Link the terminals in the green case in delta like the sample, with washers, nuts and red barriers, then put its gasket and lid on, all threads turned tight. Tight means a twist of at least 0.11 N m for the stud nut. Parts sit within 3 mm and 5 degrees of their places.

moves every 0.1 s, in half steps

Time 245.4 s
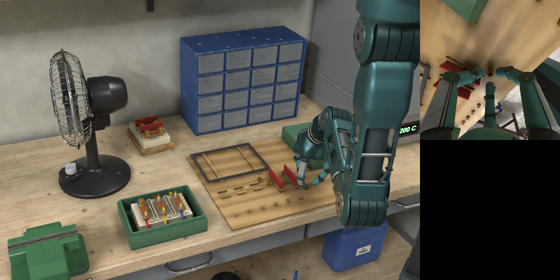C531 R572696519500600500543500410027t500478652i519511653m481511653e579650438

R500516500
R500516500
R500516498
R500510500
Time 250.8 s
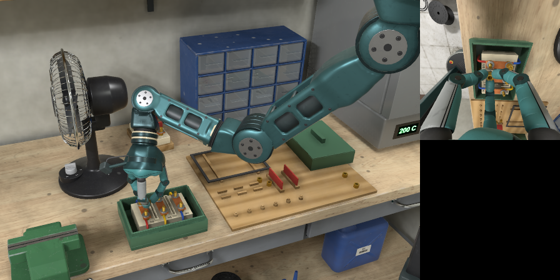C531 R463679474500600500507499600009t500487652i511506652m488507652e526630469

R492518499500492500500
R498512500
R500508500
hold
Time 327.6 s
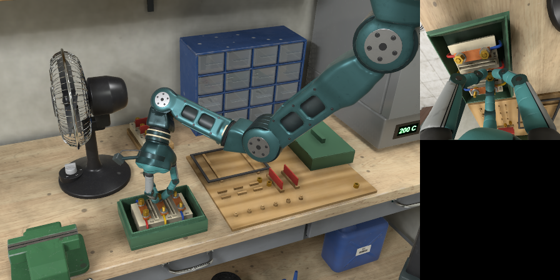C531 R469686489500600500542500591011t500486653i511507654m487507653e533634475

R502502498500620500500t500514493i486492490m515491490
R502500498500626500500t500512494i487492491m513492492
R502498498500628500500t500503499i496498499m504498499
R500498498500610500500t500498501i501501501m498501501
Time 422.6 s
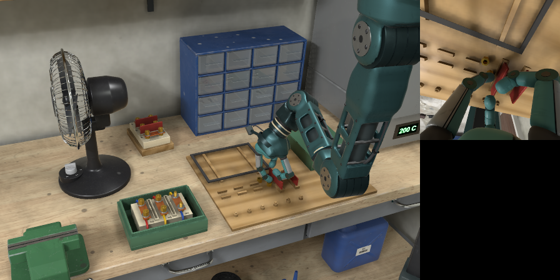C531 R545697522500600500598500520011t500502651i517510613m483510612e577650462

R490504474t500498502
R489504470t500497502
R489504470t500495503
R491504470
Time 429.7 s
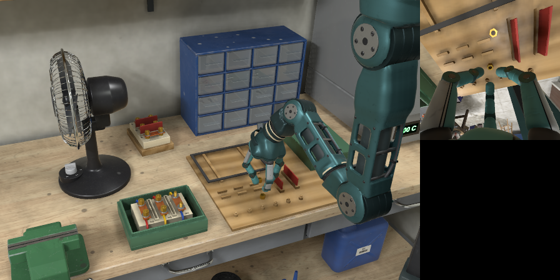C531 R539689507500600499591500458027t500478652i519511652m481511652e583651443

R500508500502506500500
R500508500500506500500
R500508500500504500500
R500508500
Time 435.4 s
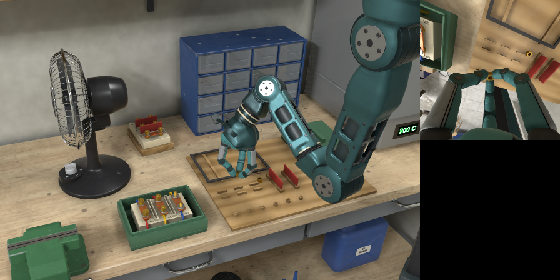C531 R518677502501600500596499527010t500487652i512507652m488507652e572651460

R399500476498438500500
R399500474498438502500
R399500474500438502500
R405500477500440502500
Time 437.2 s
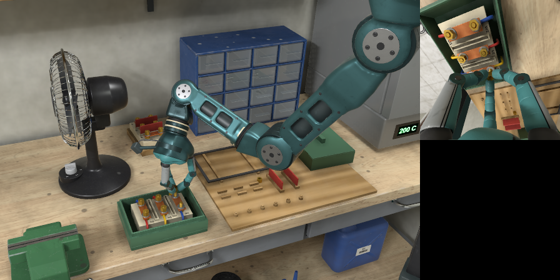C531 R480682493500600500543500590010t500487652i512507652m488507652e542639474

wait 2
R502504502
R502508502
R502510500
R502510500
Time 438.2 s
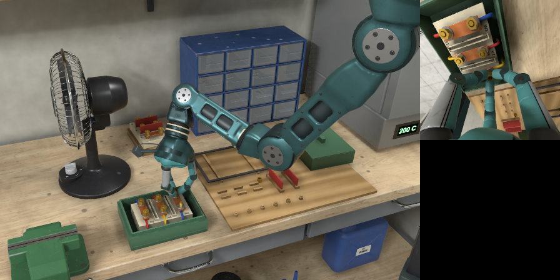C531 R480685493500600500543500590010t500487652i512507652m488507652e542639474

R500506500
hold
hold
R502502500502546500500t500509496i488493493m512493493
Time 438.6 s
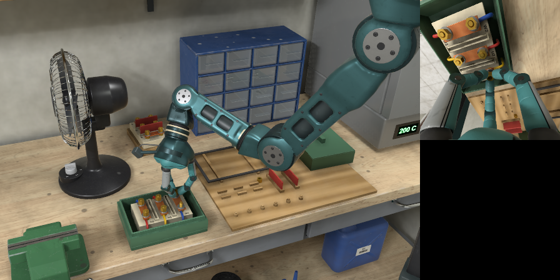C531 R480686493500600500545500590009t500487652i511507652m489507652e542639474

R502504500502592498500t500513493i483490489m517490489
R502502500500616500500
R502502500500620500500t500510495i487493493m513493493
R502502500500620500500t500503499i496498498m504498498
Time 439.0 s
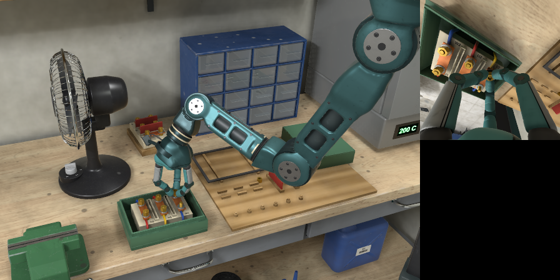C531 R480686493501600500595499530009t500487652i511506651m489506651e550644468

R502502500500604502500t500499500i501500500m499500500
R502502500500524502500t500499500i501501500m499501500
R502502498502438500500t500498500i502501500m498501500
R498502500502388500500t500498500i502501500m498501500
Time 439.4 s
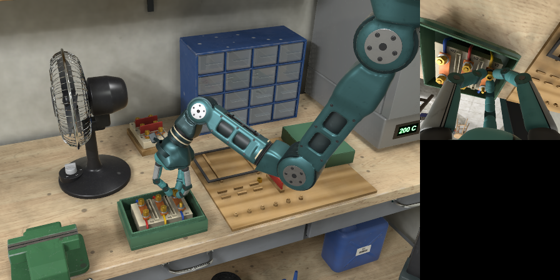C531 R480686493501600501595499530014t500484652i513508652m487507651e553646465

R498502502500376500500t500501500i499499501m501500501
R498500502498374500500t500501500i500500501m502499501
R498498502498382500500i501501501m503498501
R498496500498424502500m504498500
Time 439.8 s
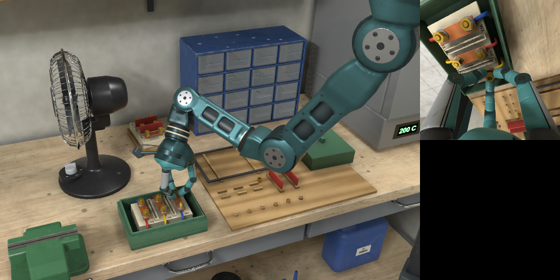C531 R480686493500600500541500591014t500484653i514508653m488507653e543640473

R498498500500478502500t500499500i501501500m503499500
R500500500502544500500t500506497i492495496m508496495
R500500500500594498500t500512494i484491491m515491490
R500500500500620500500t500515492i481489488m520489486
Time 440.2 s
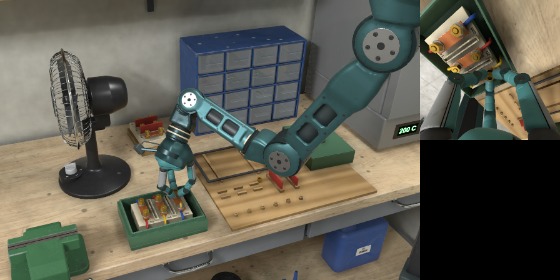C531 R480686493501600500572499569009t500487651i511507651m490506652e546641472

R500498500500626500500t500510495i487492492m514492491
R500498500502626500500t500503499i496498498m505497498
R498498500502608502500t500499500i501501500m499501500
R500498500502526502500t500498500i502501500m499501500
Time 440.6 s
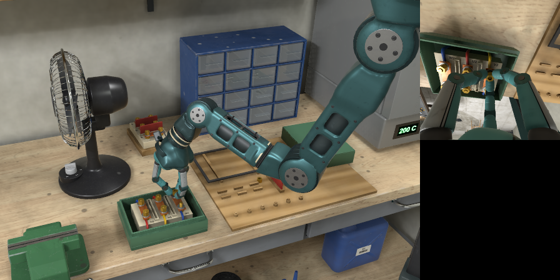C531 R480686493500600500600500498012t500485652i513507652m488507653e553646464

R500500500500438500500t500497500i502501500m498501500
R500500502498386500500t500497500i502501500m498501500
R498502502498374500500t500501501i499500501m503498500
R498500500498374500500t500503501i498499501m505497500
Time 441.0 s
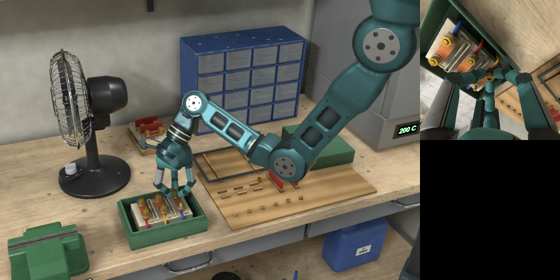C531 R480686493500600501573499568015t500484652i514508652m487508653e548643470

R498498498500382500500t500504501i497498501m501500500
R500498498498424502500t500505500i496498500m500500499
R500500500498476500500t500501500i495497500
R502502500498544498500t500503498i495497497m508495496
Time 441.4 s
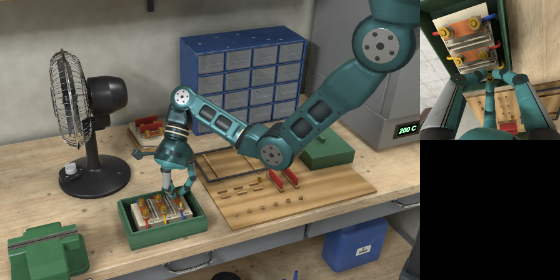C531 R479686493500600500541500591012t500486653i511506653m487508653e542639474

R502500500500594498500t500508496i490494494m515492493
R502500498500620500500t500512494i486492491m519489490
R502500498500626500500t500510495i489494493m514492492
R502500498500626500500t500503499i496498498m504498498
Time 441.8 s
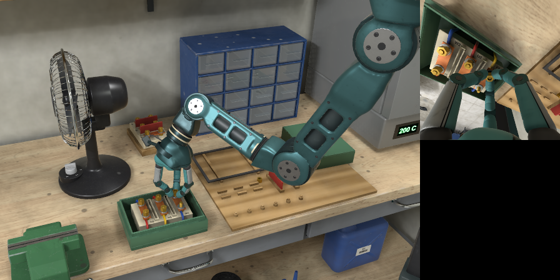C531 R480686493501600499595499532009t500487653i511506652m489506653e550644468

R500498498502608502500t500499500i501500500m498501500
R500498498502526502500t500498500i501501500m498501500
R500500498502438500500t500498500i502501500m498501500
R500500500500386498500t500497500i501501500m497502500
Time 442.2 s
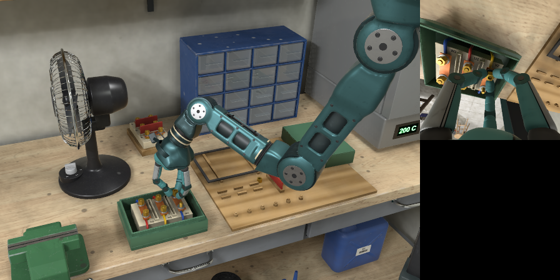C531 R480686493500600500595499530015t500484653i513508653m486508653e553646465

R500502502500374500500t500504499i499499499m504498499
R498500502500374500500t500502499m506497499
R498500500498384500500
R498498500498424500500t500503499i495497498m504498498
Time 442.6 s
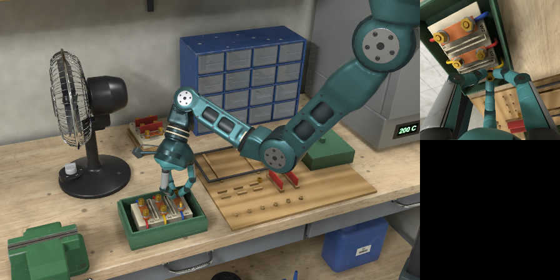C531 R480686493500600500542500591012t500485652i513508653m488507653e543640473

R500498502498476502500t500509496i488493494m511494493
R500500502500544500500t500514493i482490489m517490488
R500500502502596498500t500512494i484491490m516491489
R500498500502622500500t500509496i488493493m513493492
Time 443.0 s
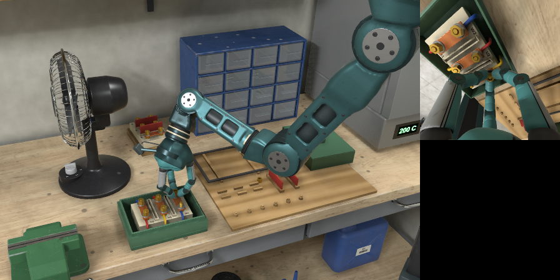C531 R480686493501600500572499569009t500488652i511506652m489506652e545641472

R500498500502626502500t500507497i490494495m510494494
R500498500500624502500t500502499i496498498m504498498
R500498500500608500500t500499500i500500499m499500500
R500498500500526500500i501501500
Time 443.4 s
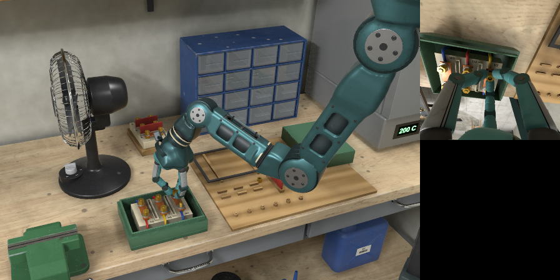C531 R480686493500600500600500498012t500486652i512507652m487507653e553646464

R502500500500436500500t500498500i501501500m499501500
R502500500500386500500t500498500i501501500m498501500
R500500500500376500500t500499500i498499500m501500500
R498500500498374500500i496498500
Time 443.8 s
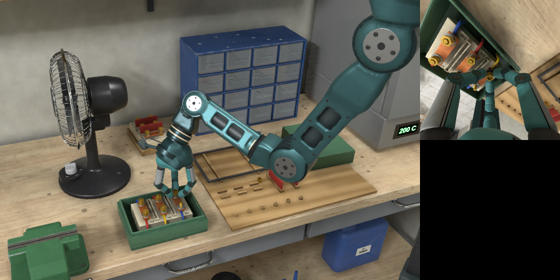C531 R480686493500600501573499568015t500484652i513508653m487508653e549643469

R498500500498382500500t500504499i496497498m505497498
R498498500498424502500t500509496i489494493m512493493
R500500498498478500500t500514493i483490488m518490488
R500500500500544500500t500510494i486492491m516491490
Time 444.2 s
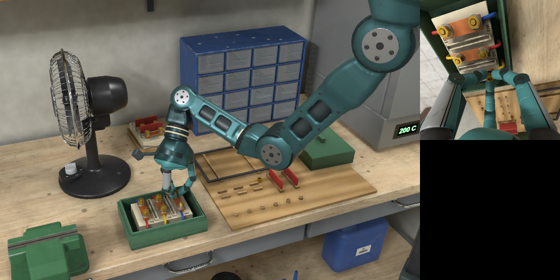C531 R480687493500600500541500591009t500487651i511506651m489506652e542639475

R500498500502594500500t500511494i485491490m517490489
R500498500502620500500t500507497i490494494m512493493
R500498500500618500500t500509496i488493493m514492492
R500498500500576502500t500511494i486492491m515491490
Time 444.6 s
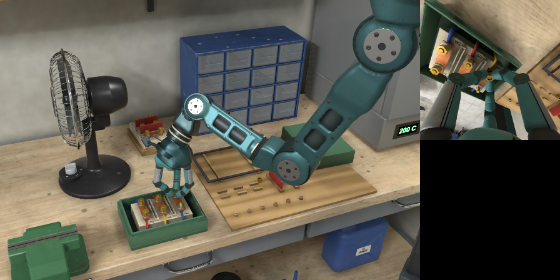C531 R480687493501600500593499536009t500487651i511506651m489506652e550644468

R498498500500532502500t500512494i484491490m517490489
Rt500510495i487493492m515492491
Rt500507497i489494494m512493493
R500498500502506500500t500506497i491495495m510495494
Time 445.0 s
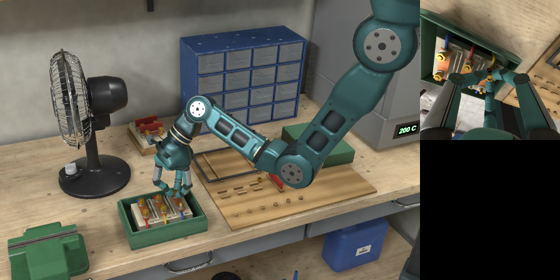C531 R480686493500600500595500530009t500487651i511506651m489506652e552645467

R500498498500548500500t500502499i497498498m504498498
R500498500500578500500t500500499i501500500m499500500
R500498500500520500500t500499500
R500500498500436500500t500498500i501501500m499501500
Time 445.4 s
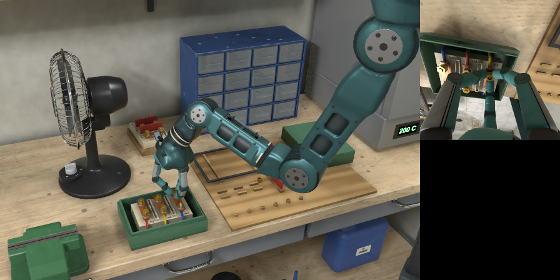C531 R480686493500600500600500510013t500485651i513507652m487507652e554646464

R500500500500386500500t500498500i501501500m498501500
R500500502500376500500t500498501m502499500
R498500502500374500500t500498501m504498500
R498500500498382500500
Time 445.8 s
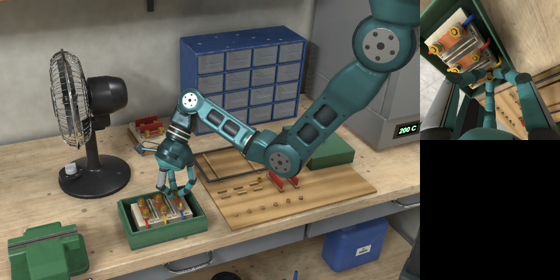C531 R480686493500600501557499582015t500482652i514508652m488507653e546642471

R498498500498424500500t500502499i497498499m503498498
R500498500498476500500t500509496i490494495m510494494
R500500502500544500500t500514493i484491490m517490488
R500500500500594500500t500512494i483490489m518490488
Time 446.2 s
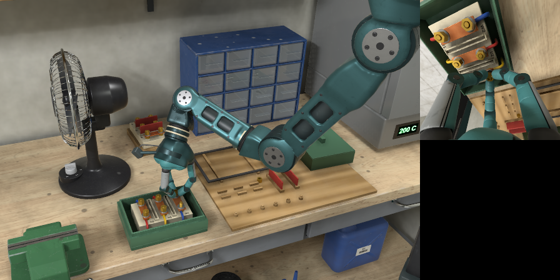C531 R480686493500600500555500583009t500487650i511506651m489506652e543640474

R500500500502620500500t500508496i487493492m515491490
R500498500502626500500t500506497i490494494m512493493
R500498500500626500500t500502499i496498498m504498498
R500498500500610502500t500499500i501500500m499500500
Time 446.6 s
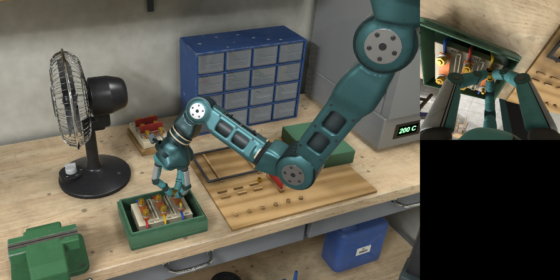C531 R480686493501600500599499511010t500487650i512507651m488507652e552645466

R500498500500528502500t500499500m499501500
R500500498500436500500t500498500i501501500m499501500
R500500500500386500500
R500502500500374500500t500497502i502501501m502499500
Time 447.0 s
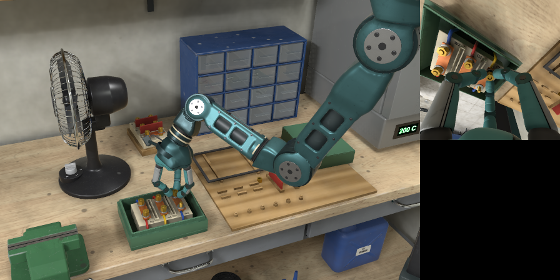C531 R480686493500600500587500550015t500484651i514508651m487508652e551645467

R500500500500374500500t500497502i502501501m504498500
R498500500500382500500t500497501
R498498500498424500500t500502499i498499499m503498498
R498498500498478500500t500509496i490494495m510494494
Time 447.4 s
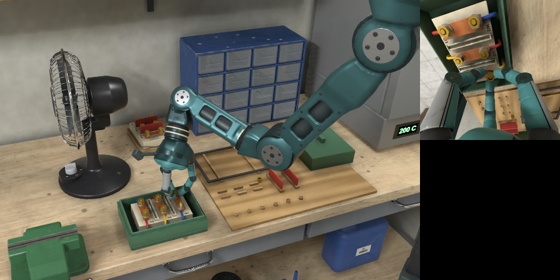C531 R480686493500600500537500593014t500483652i514508652m488507653e542639474

R500500502500544500500t500514494i484491491m517490489
R500500502500594500500t500512494i483490490m518489488
R500498500500620500500t500507497i488493493m515491490
R500498500500626500500t500506497i490494494m512493492
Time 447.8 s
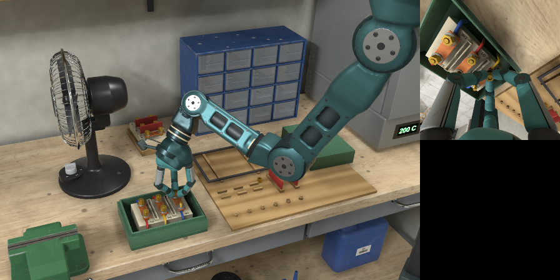C531 R480686493501600500586499552009t500487650i511506651m489506652e548643470

R500498500502626500500t500502499i497498498m504498498
R500498500502608502500t500499500i501500500m499500500
R500498500502526502500t500499500i501501500m499501500
R500500498500438500500t500498500i501501500m499501500
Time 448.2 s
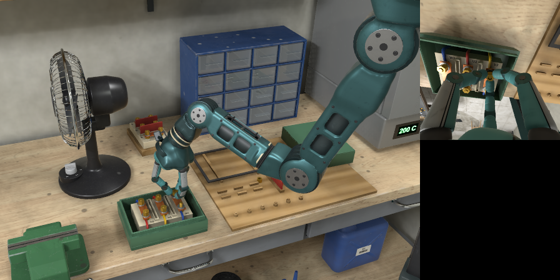C531 R480686493500600501599500510013t500485651i513507651m487507652e554646464

R500502500500386498500t500498500i501501500
R500502502498374500500t500496502i502501501m502499500
R498500502498374500500t500496502i502501501m504497500
R498498500498382500500t500498501m501499499
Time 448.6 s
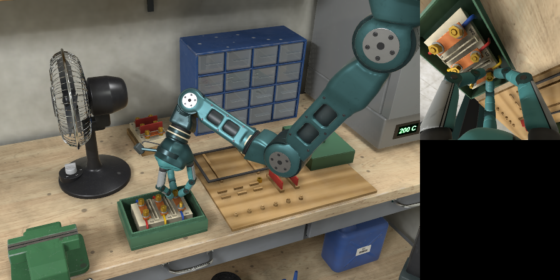C531 R480686493500600501557499582017t500481652i515509652m488507653e546642472

R500498498498424500500t500505498i494496497m508496495
R500498500498476500500t500511495i486492493m514492491
R500500500500544500500t500513494i483490490m519489488
R500500500500594500500
